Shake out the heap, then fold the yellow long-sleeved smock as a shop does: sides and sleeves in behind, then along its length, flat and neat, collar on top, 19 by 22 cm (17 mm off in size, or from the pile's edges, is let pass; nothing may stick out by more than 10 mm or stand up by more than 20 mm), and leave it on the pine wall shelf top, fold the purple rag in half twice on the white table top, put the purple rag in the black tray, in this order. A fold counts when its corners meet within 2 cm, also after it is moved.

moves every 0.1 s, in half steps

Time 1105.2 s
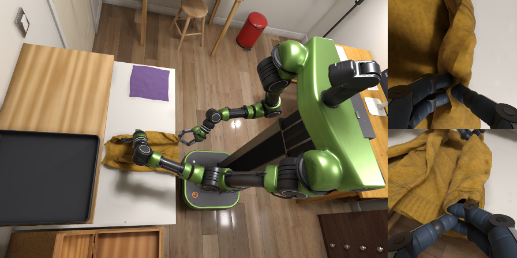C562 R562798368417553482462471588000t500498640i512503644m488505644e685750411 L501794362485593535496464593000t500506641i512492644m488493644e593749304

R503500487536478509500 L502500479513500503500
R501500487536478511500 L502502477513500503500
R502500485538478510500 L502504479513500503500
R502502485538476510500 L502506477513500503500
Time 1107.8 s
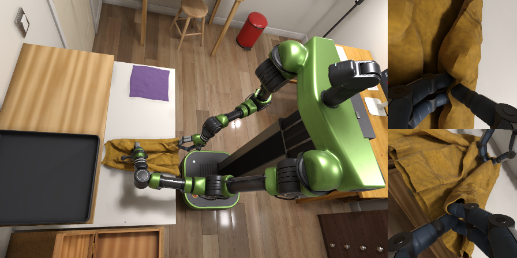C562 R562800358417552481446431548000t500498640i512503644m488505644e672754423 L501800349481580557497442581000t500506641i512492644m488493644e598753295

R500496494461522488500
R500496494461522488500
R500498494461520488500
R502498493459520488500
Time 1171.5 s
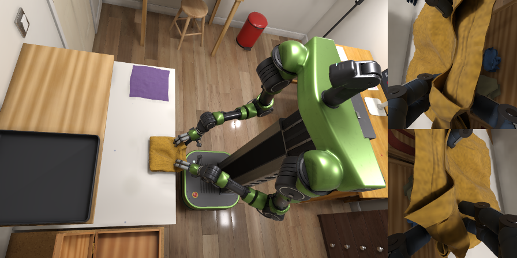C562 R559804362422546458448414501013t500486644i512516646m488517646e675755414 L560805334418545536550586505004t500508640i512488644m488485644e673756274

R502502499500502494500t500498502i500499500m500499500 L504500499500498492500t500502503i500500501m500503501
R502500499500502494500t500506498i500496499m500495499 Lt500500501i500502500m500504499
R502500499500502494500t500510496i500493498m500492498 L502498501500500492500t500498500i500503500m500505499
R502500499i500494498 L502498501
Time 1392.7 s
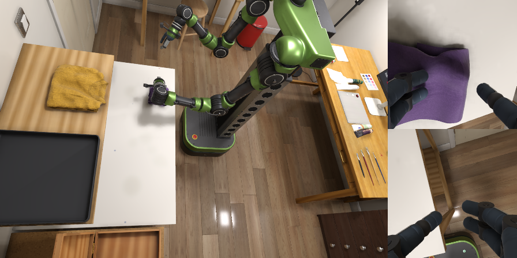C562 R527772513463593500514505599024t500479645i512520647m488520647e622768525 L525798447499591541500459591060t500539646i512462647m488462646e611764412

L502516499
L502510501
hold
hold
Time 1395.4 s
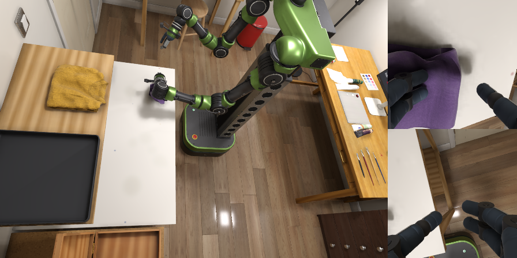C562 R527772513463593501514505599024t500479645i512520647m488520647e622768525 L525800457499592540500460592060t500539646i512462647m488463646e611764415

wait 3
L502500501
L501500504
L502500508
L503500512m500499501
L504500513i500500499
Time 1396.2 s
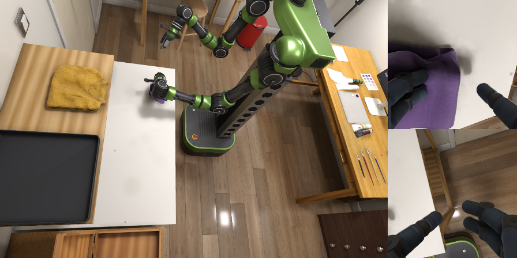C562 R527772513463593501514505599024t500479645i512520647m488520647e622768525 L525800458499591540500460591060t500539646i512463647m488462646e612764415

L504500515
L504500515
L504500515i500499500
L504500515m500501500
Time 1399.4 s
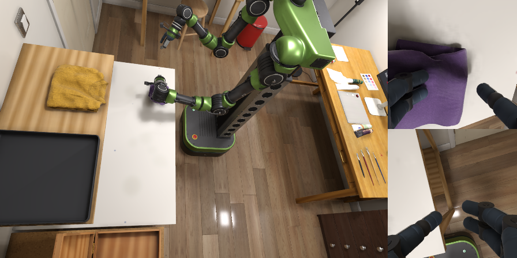C562 R527772513463593500514505599024t500479645i512520647m488520647e622768525 L525800452499591541500459591060t500539646i512463647m488462647e612764413

L502500477
L502500479
L502500479
L501500481m500498500
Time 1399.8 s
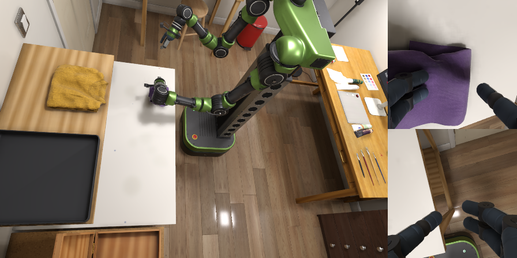C562 R527772513463593500514505599024t500479645i512520647m488520647e622768525 L525800449499591541500459591059t500539646i512463646m488463647e612764412

L502500485
L501500489m500497500
Li500498500
hold
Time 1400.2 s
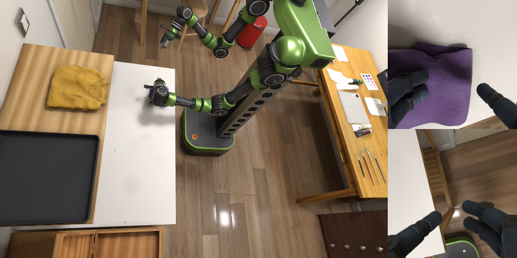C562 R527772513463593500514505599024t500479645i512520647m488520647e622768525 L525800447499591541500459591059t500539646i512463646m488463647e612764412

Lm500496500
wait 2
Lm500496500
L499500498i500497501
L497500497
L496500493m500496500
L494500493
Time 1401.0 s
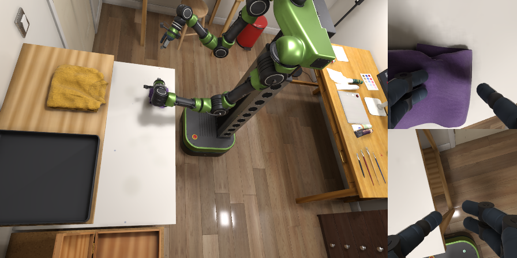C562 R527772513463593500514505599024t500479645i512520647m488520647e622768525 L525800447499591540500460591060t500539646i512462647m488461646e611764412

L494500493
L494500493i500498500
hold
L499494496m500498500
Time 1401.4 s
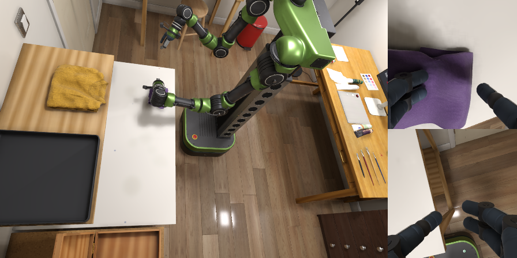C562 R527772513463593500514505599024t500479645i512520647m488520647e622768525 L524800446499591540500460591061t500539646i512462647m488461646e610764412

L499488498
L499474498
L502464499m500500501
L502460499i500501500m500502500
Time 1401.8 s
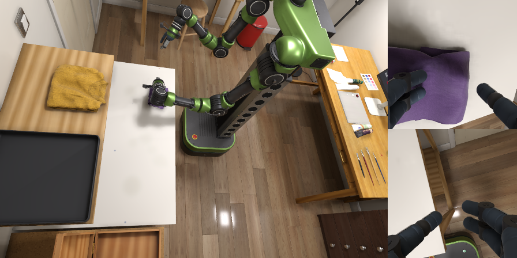C562 R527772513463593501514505599024t500479645i512520647m488520647e622768525 L524796446499591541500459591062t500539646i512461647m488460647e610764411

L502462499t500496500i500504500m500504500
L501468498502500501500t500490500i500511500m500512500
L503476495506500500500t500492499i500506499m500506500
L507484488509502502500t500498500i500502500m500502500
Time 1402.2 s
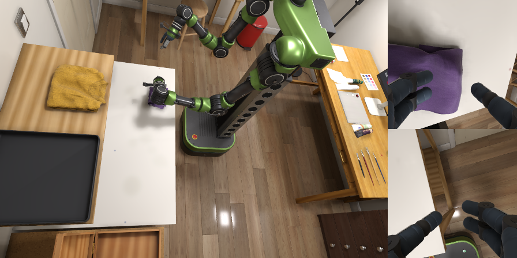C562 R527772513463593500514505599024t500479645i512520647m488520647e622768525 L524791445499591542500458591046t500531645i512468647m488468647e609763411

L509486479511502501500t500498500i500502500m500502500
L512488470513502501500t500487497i500511498m500511498
L513490463513500501500t500497500i500503500m500503500
L515492458513500501500t500493499i500506499m500506499
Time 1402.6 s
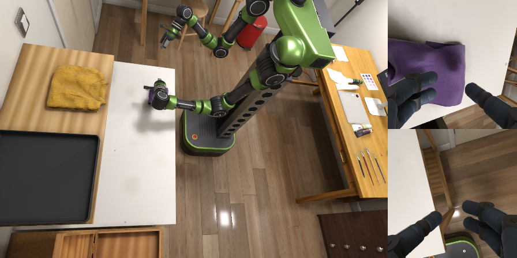C562 R527772513463593500514505599024t500479645i512520647m488520647e622768525 L525789440499587548501452588035t500525644i512473646m488473646e610764409

L516492454513500501500t500505502i500498501m500499501
L516494452513502501500t500504501
L518494452513502501500
L518496453513502501500m500499500
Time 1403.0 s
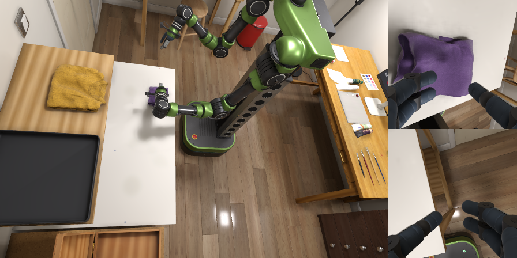C562 R527772513463593500514505599024t500479645i512520647m488520647e622768525 L528788433499584555502445584039t500529646i512472647m488473647e611764407

L517496456513500501500
L517500458513500501500
L518504460515500500500
L518508460516500500500
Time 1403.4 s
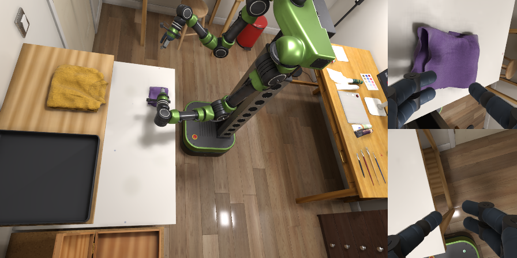C562 R527772513463593500514505599024t500479645i512520647m488520647e622768525 L530788426498579561502439579040t500529646i512472647m488472647e613764404

L518512460517500502500
L518516462517500502500
L519520464517500502500
L517524470516500500500
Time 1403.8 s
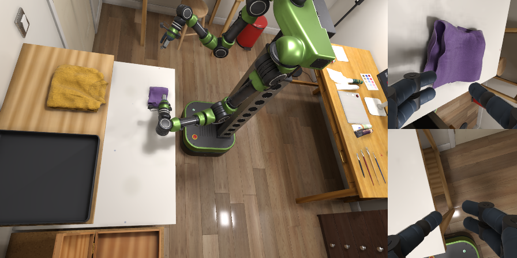C562 R527772513463593501514505599024t500479645i512520647m488520647e622768525 L533791420498572569503431572040t500529646i512472647m488472647e614764402

L513526480515500500500
L509528487511500501500
L507530494
L506528498
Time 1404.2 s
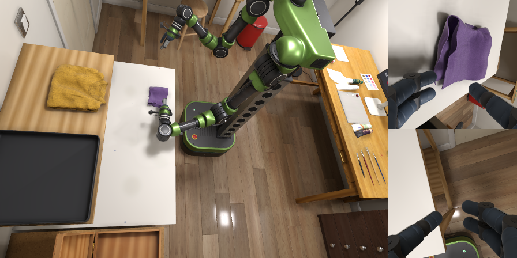C562 R527772513463593501514505599024t500479645i512520647m488520647e622768525 L534796417498568573503427568040t500529646i512472647m488472647e614764401

L504520501
L502512501
hold
hold
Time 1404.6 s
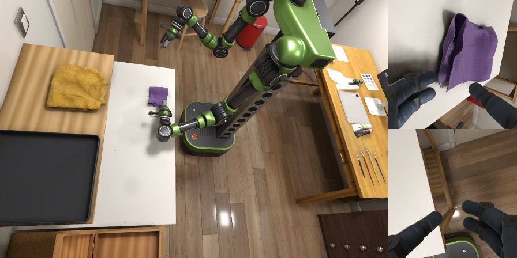C562 R527772513463593501514505599024t500479645i512520647m488520647e622768525 L534798417498568573503427568040t500529646i512472647m488472647e614764401

hold
L501494502498500499500
L501488504496500499500
L498478509489500499500
L498472515485500500500
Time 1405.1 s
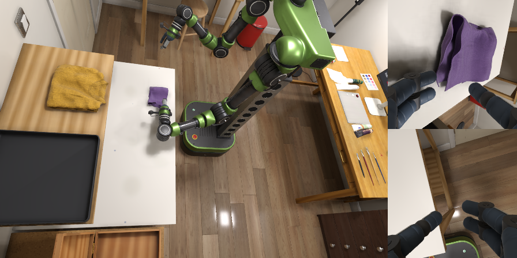C562 R527772513463593501514505599024t500479645i512520647m488520647e622768525 L534797418498570571502429570040t500529646i512472647m488472647e614764401

L497468519482500501500
L498472521481500499500
L498478523479500500500
L497486526479500500500
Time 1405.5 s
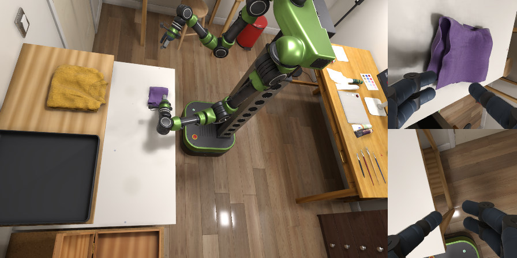C562 R527772513463593501514505599024t500479645i512520647m488520647e622768525 L534793421498577563502437577040t500529646i512472647m488472647e615765403

L496494530479500500500
L495496535479500500500
L496498538477500498500
L497500542477498498500
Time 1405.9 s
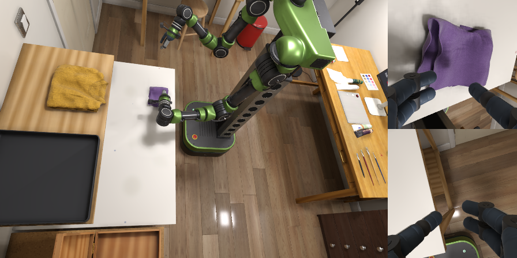C562 R527772513463593501514505599024t500479645i512520647m488520647e622768525 L533792426499585553502447585040t500529646i512472647m488472647e615765406

L499500540477498498500
L500500537479498500500
L500500529482500501500
L500504523484500500500
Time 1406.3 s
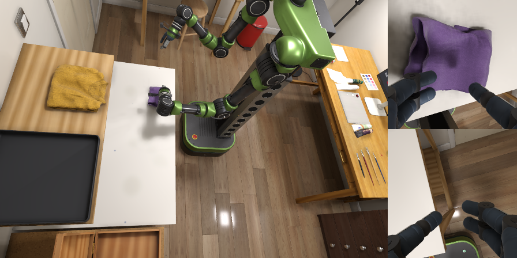C562 R527772513463593501514505599024t500479645i512520647m488520647e622768525 L532793432499591542501458591040t500529646i512472647m488472647e616765408

L500514516
L501522510
L502524506
L503520503
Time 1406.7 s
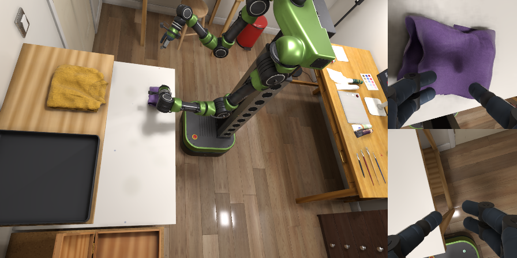C562 R527772513463593501514505599024t500479645i512520647m488520647e622768525 L532796434499593538501462593040t500529646i512472647m488472647e616766409

L502514501
L502512501
L502512499
L502514499
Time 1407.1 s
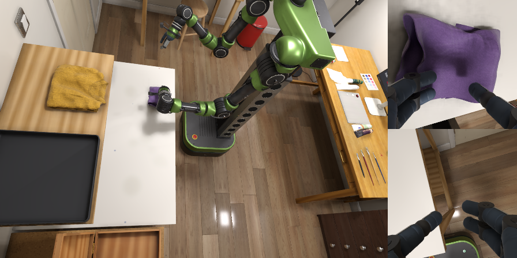C562 R527772513463593501514505599024t500479645i512520647m488520647e622768525 L532798434499593538501462593040t500529646i512472647m488472647e617766410

L502514499
L502514499
L502514499
L502510499
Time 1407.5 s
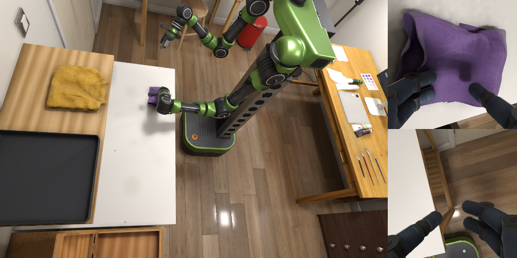C562 R527772513463593501514505599024t500479645i512520647m488520647e622768525 L532801434499593538501462593040t500529646i512472647m488472647e617766410

L500506500
L498502499
L495500495
L494500493
